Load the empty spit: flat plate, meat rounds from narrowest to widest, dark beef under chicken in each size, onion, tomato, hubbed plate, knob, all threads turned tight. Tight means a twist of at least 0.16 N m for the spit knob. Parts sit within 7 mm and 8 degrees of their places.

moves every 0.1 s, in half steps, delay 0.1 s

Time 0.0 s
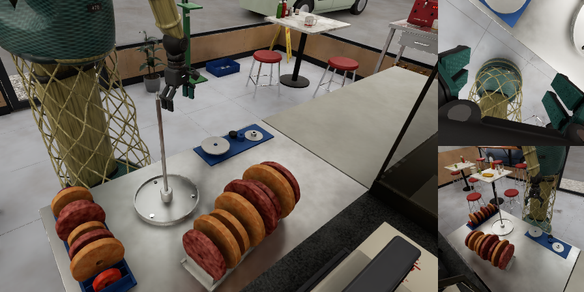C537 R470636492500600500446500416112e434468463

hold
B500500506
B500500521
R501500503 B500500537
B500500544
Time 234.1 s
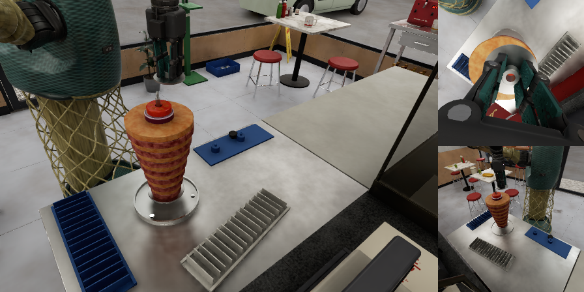C537 R473577429500600500591500459023e361524388

hold
hold
hold
hold
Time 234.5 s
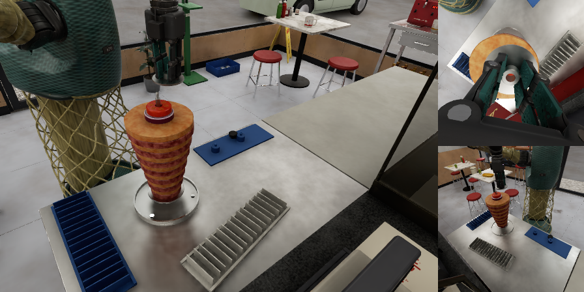C537 R473578428500600500591500459023e360524388

R492498488
R484498475
R478500463
R476502456
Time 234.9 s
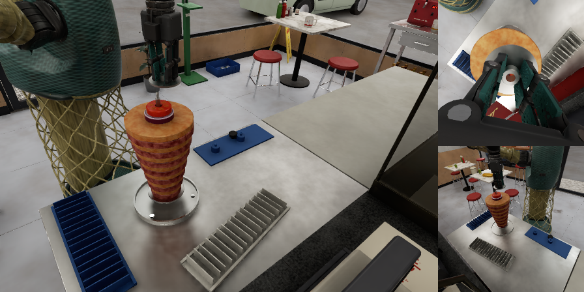C537 R471578424500600500591500459023e358525387

R480506464e473522487
R487510478
R495508492
R500500500
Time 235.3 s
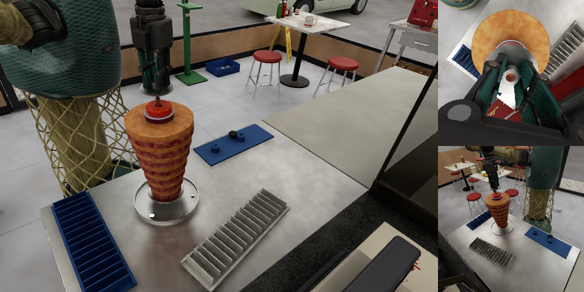C537 R467580417500600500591500459023e352529385

hold
hold
hold
hold
R499500502
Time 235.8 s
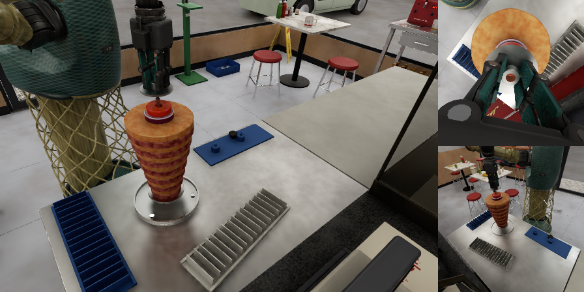C537 R467580417500600500591500459023e352529385

R499504502
R499508502
R501508503
R501508503
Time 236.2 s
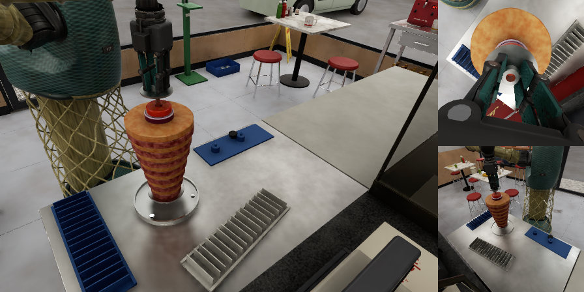C537 R467581417500600500591500459023e352530385

R499508502
R499508502
R499508502
R499510502
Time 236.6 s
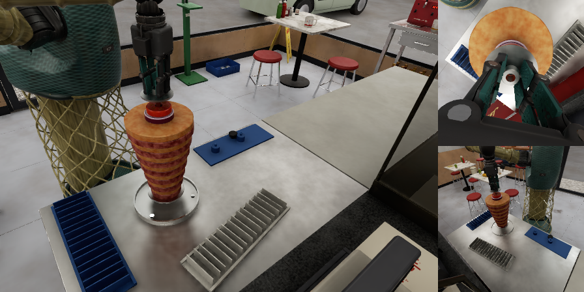C537 R467584417500600500591500459023e352531384

R499510502
R501508503
R501508503
R499508502
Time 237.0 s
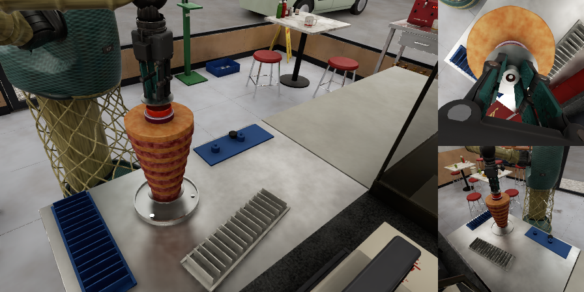C537 R467587417500600500591500459023e352531384

R499508502
R499508502
R500508500
R500508500
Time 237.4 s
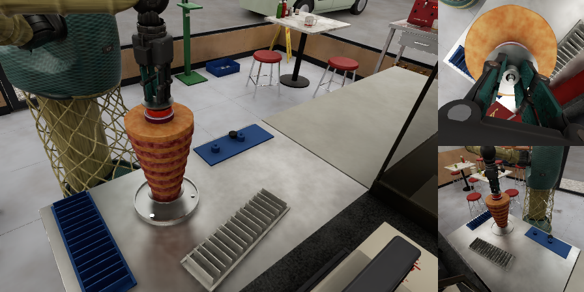C537 R467589417500600500591500459023e352532384

R499508502
R499506502
hold
hold
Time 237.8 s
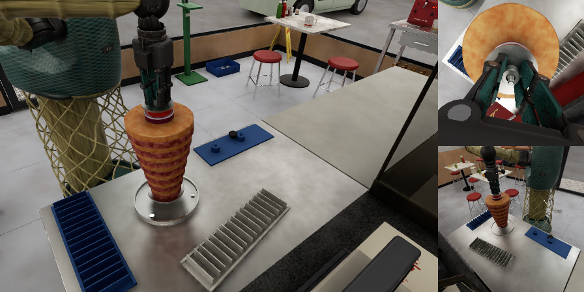C537 R467591417500600500591500459023e352533384

hold
hold
hold
R501496503
hold
hold
hold
R499500502500500500516
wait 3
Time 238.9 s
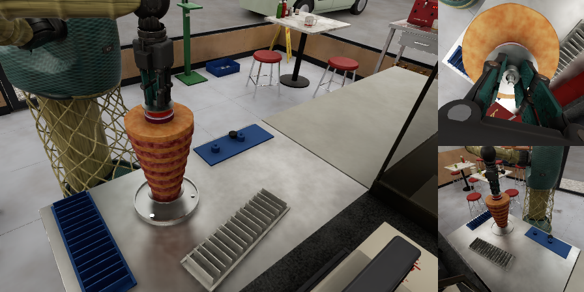C537 R467591417500600500591500459023e352533384

hold
hold
hold
hold
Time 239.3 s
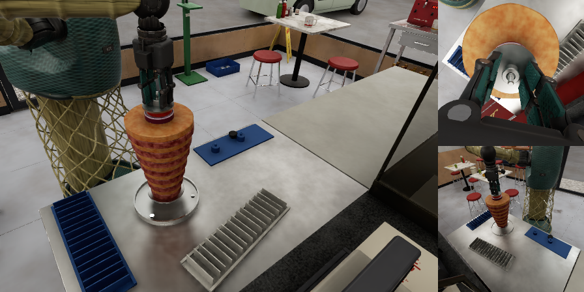C537 R467591417500600500591500459040e352532384

R499490502
R499474502e497498501
R501460503e501494503
R500452504
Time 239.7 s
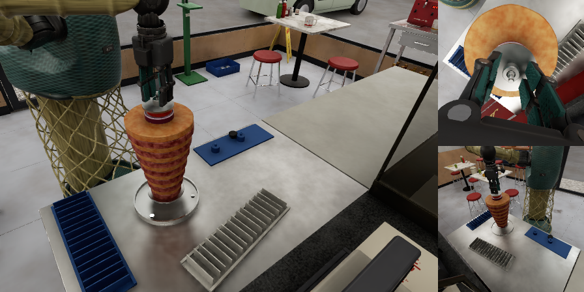C537 R467588417500600500591500459040e352532384

R506454522499496497505
R513464548498490493500
R520482564498482489504
R523498567497474486500e516498502
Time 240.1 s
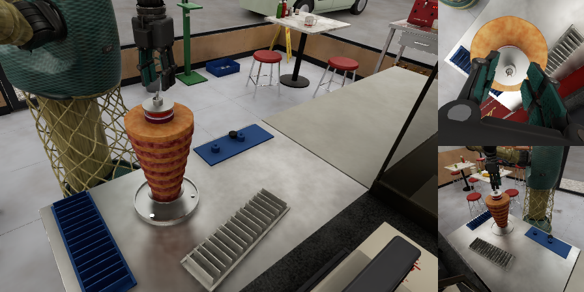C537 R468580420501600500592499461045e353528386

R526514566498470484500
R528524567498468484500
R530530572495466485504
R534534578494466487500e540500507
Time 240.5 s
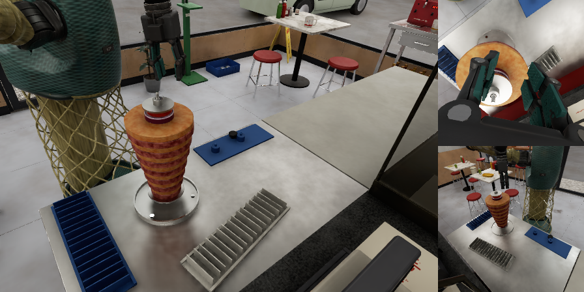C537 R474581436514599499598486483047e357527386

R538540584494468487500e552502510
R541548582494468489500e562502511
R542552581493468491504e569500516
R544558579492468493500e576502521
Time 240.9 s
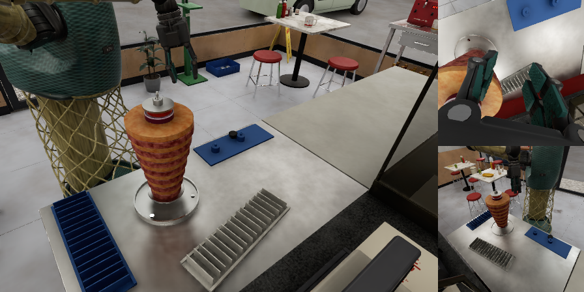C537 R481589452522598498597478506051e369527389

R543558577493470495500e579504524
R546560576493470495500e583506528
R547562572493472497500e586508532
R546566569492472499500e588514534
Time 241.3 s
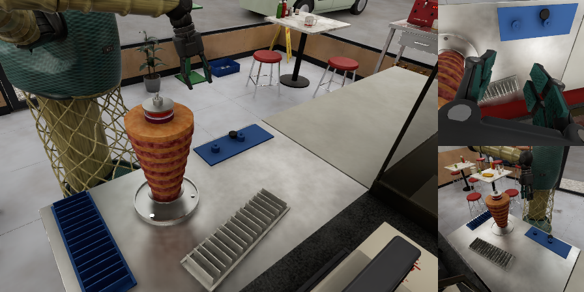C537 R490601469527596498592475530055e387527395

R547568568494470500500e587520536
R548570564493472502500e587522541
R548570559492472503500e587528542
R550574558494470504500e585534546
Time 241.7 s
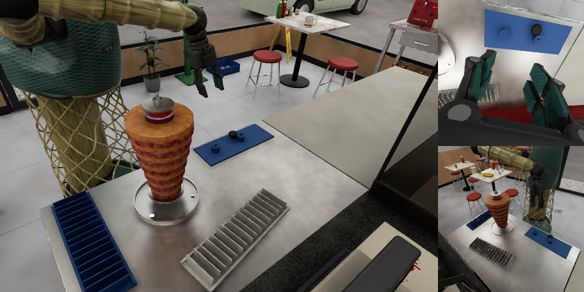C537 R502617486527596498582478553055e406530403

R549576556493470506500e581536547
R549578551493468508500e581542551
R548578547494468510500e577546551
R546576542496468511500e569550548
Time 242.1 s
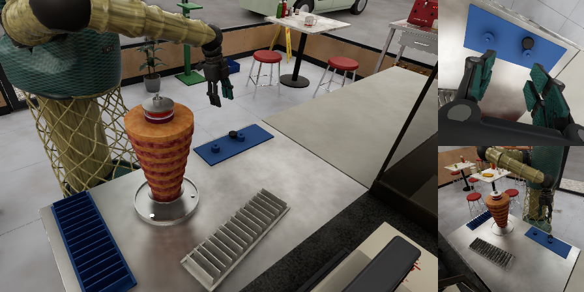C537 R511632497523597498570485569055e425538414

R542574536497468512500e560550545
R536570529497468514500e554554543
R531566525498470516500e549556540
R527562519498470516500e543556538
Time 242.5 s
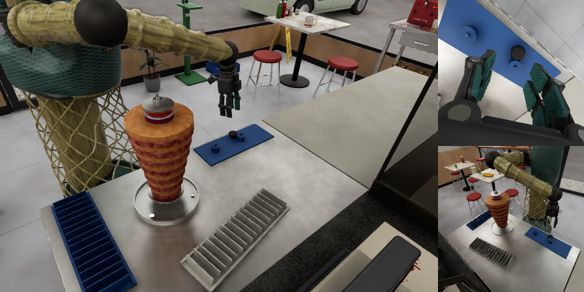C537 R522650506511599499549495587055e439550425

R520556514499476513500
R513548510501486509500
R507532503500492504500
R501514503
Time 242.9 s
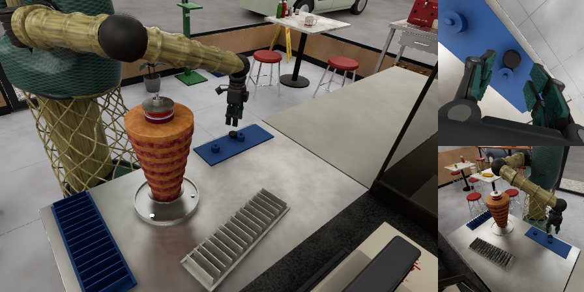C537 R527663509500600500534500594055e447560432

hold
hold
hold
hold
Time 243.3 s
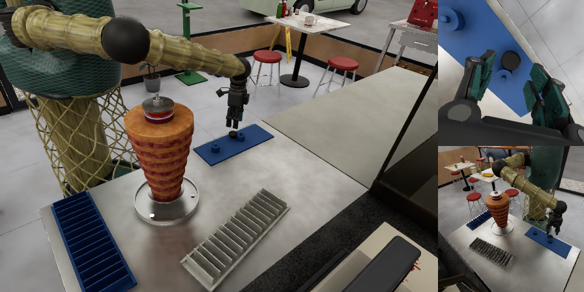C537 R527665510500600500532500595055e447561433

hold
R501500498
hold
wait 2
R497512501500504500500
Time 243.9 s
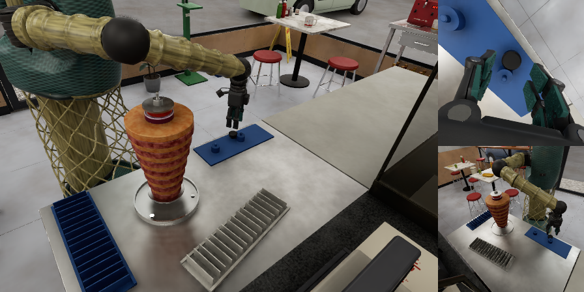C537 R527665509500600500532500595055e447561433

R497526501500510500497
R499538502500514500500e504524501
R499546502500514500500e507530505
R497548501500510500500e505526504
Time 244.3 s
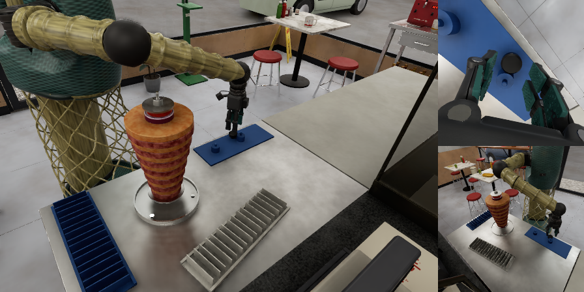C537 R527670509500600500538500592052e448564433

R500544500e505526504
R500538500e505526504
R500532500
R500516500
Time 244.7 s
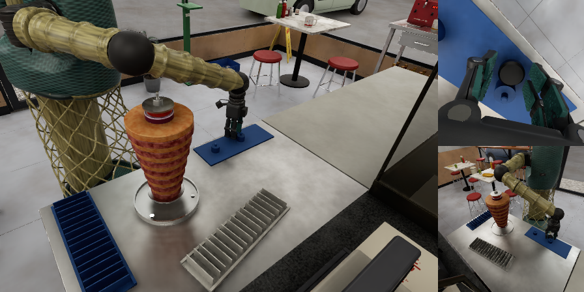C537 R527680509500600500543500590052e449570434

R499504502
hold
R500500500500500500460
R500500500500500500460
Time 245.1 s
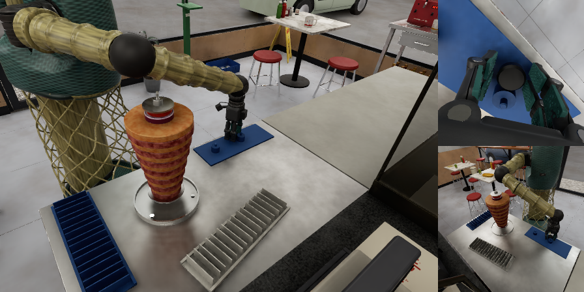C537 R527682509500600500542500591052e450571435

R500500500500500500460
R500498500500500500463
hold
hold
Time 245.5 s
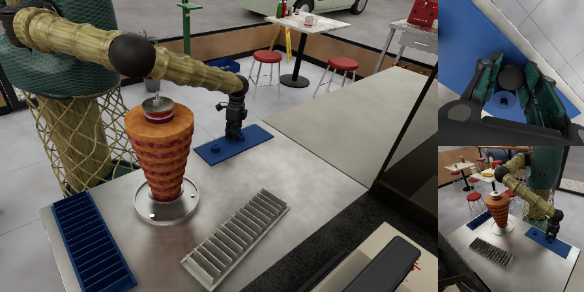C537 R527682509500600500542500591036e450571435

hold
R500480500
R498458499
R495430492e485458483
R491412484500502500500e476452473
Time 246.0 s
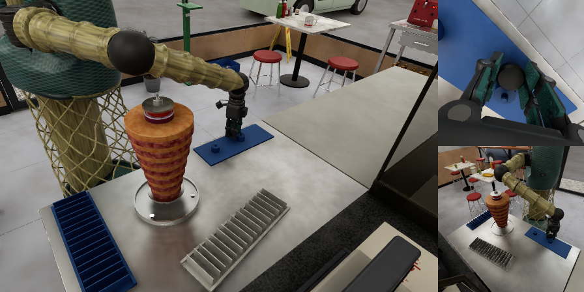C537 R527677509500600500543500591036e449568434

R485404473502506501500e465446463
R479404462505510504500e457448455
R473404453509512506500e449456448
R470408450509514506500e444460446
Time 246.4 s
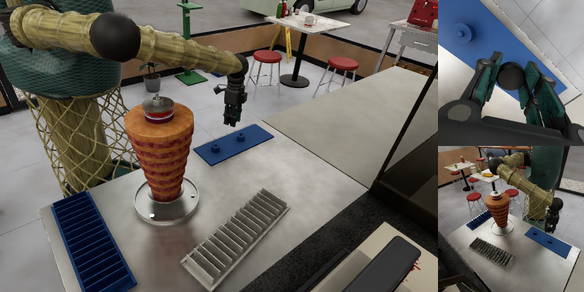C537 R524660505500600501545499589036e442557426

R467414446507512505500e444462450
R466416444507510505500e442464451
R466416439505508504500e437464452
R462420438505506504500e435468453
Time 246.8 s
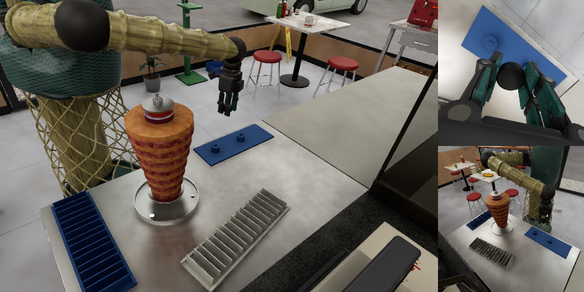C537 R517638492498600508554495584036e429548414

R461422435e432472454
R459424435503500503500e431470458
R457424434501498503500e430474460
R458426432502496501500
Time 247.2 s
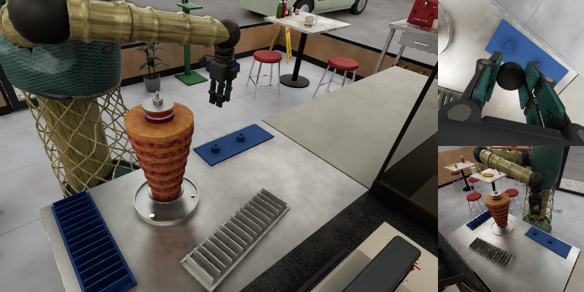C537 R508621478496599511556493582036e413541404

R457430429500494500500
R455432429500492500500e429482468
R454432431498490499500e429490468
R453436428497486501500
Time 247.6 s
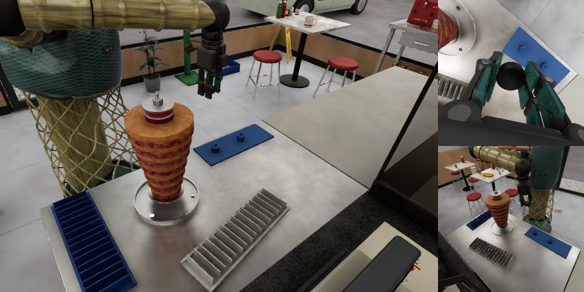C537 R498605462497599511553492585036e397536396

R451438427496484500500
R452438425496482499500
R450440425494478498500e430498477
R448444424493476497500e430504477
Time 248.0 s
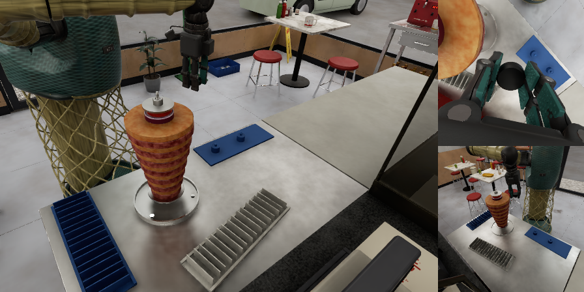C537 R488591446497600509542493590036e381533390

R448450424493472497500e431506479
R448456424491468496500
R447464426491472496500
R449474428493480497500
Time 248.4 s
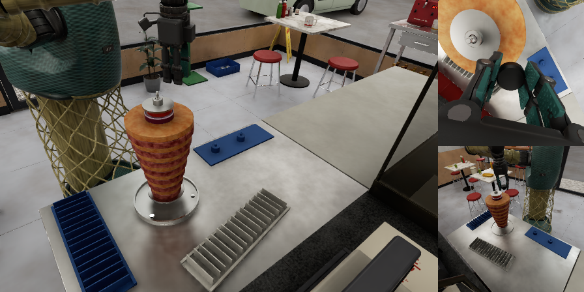C537 R476580429499600503522497597036e365535385

R460494443496488499500
R475514465
R491514486
hold
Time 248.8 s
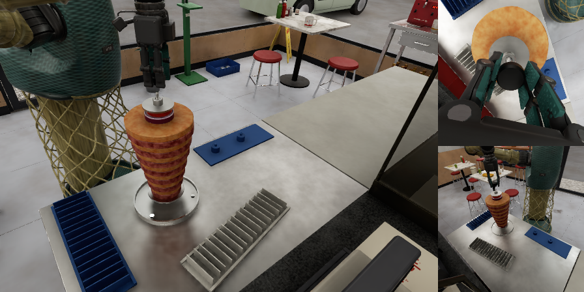C537 R467578417501600500512500599036e353537382

hold
hold
hold
hold
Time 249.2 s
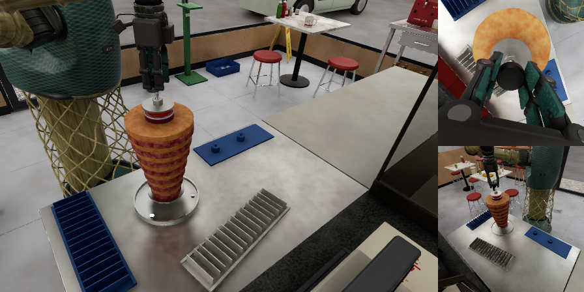C537 R467578417500600500512500599036e353538382

R499500502500498500500
R499502502500492500500e503506499
R499504502500484500500e503512497
R500508500500478500500
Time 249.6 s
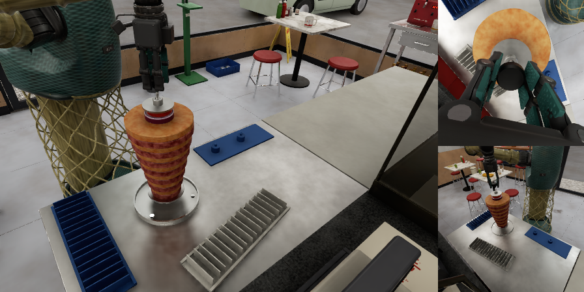C537 R467579416500600500511500599036e353538382

R500510500500476500500
R500506500500478500500
R499504502500484500500
R499506502500490500500
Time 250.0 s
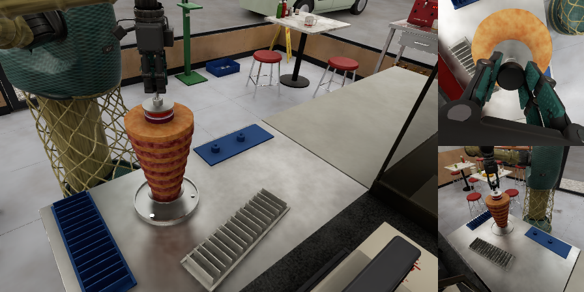C537 R467581416500600500492500600036e353540381

R499508502
R500508500
R502508501
R501508503
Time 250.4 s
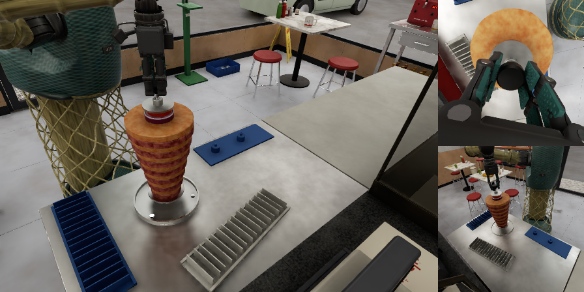C537 R467582416500600500488500599036e353541381

R501512503
R500510500
R500510500
R499510502
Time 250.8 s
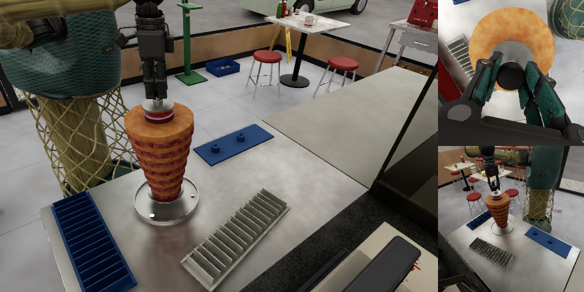C537 R467584416500600500488500599036e353541381

R500508500
hold
hold
R500506500500544500500e500502500
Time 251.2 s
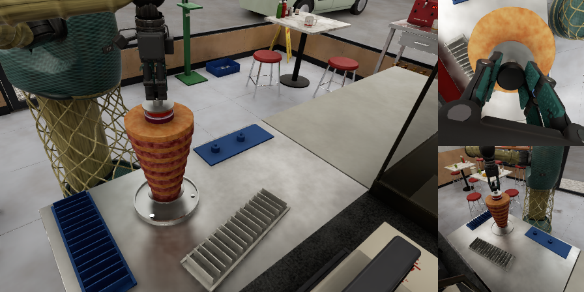C537 R467585416500600500488500599036e353541381

R500506500500588500500
R500506500500602500500
R500506500499602502500e499492502
R500506500499604502500
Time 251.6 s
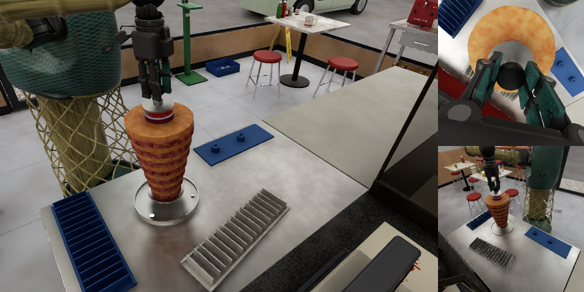C537 R467585417501600500547500588036e352539382

R500506500500604500500
R500506500500604500500e499490504
R500506500501606503500
R500506500502604501500e499492502
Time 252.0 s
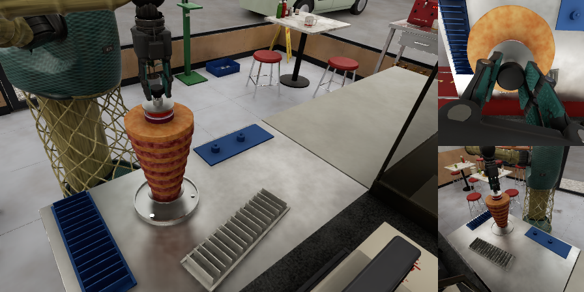C537 R467585417501600499593500538036e352537382

R500506500500604500500
R500506500501604503500e499488504
R500506500502604501500
R500504500502604501500e500490504
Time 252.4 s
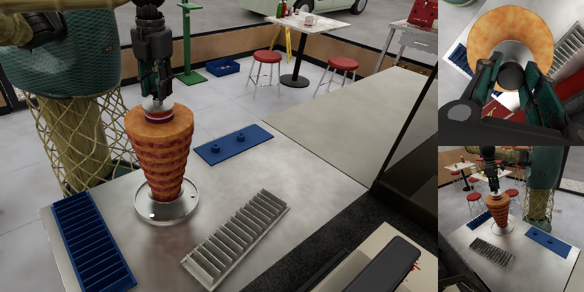C537 R467585417501600500588499452036e352534383

R498504499501604503500
R500504500502604501500e498486506
R500504500502606501500
R500504500502604501500e498484506
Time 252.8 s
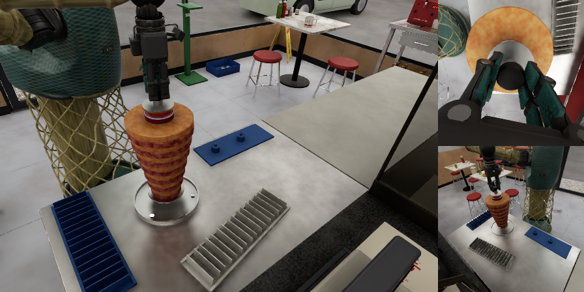C537 R467585417501600499528499404036e351531384

R500504500502604501500e499490504
R500504500502604501500
R500504500502604501500e498484506
R500504500502604501500
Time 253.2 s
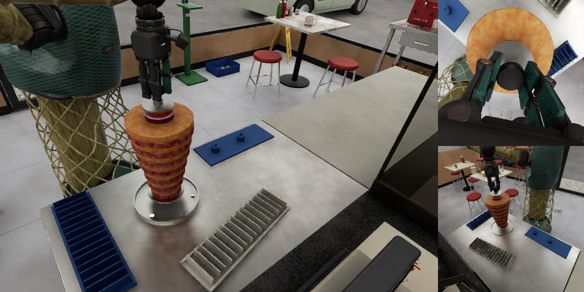C537 R467585416500600499461499408036e351527386

R500504500502604501500e497484507
R500504500502604501500
R500504500502604501500e497484507
R500504500500604500500
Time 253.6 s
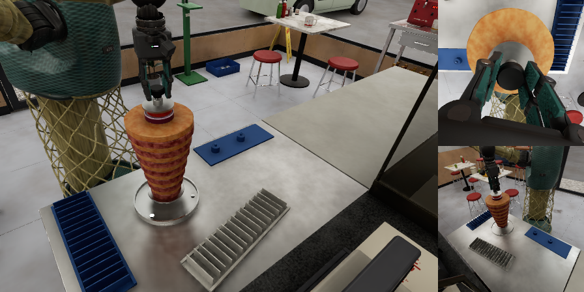C537 R467585416500600499404500473036e351522388

R500504500500604500500e496478509
R500504500500604500500
R500504500500602500500e498478510
R500504500500602500500
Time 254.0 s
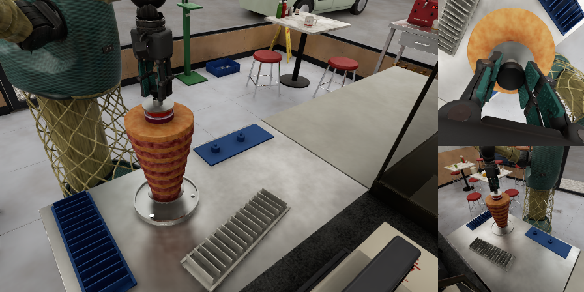C537 R467586416500600500413500549036e350517390

R500504500500598500500e499476513
R500504500500572500500
R502504501500540500500e502470518
R501506503500526500500e509432544
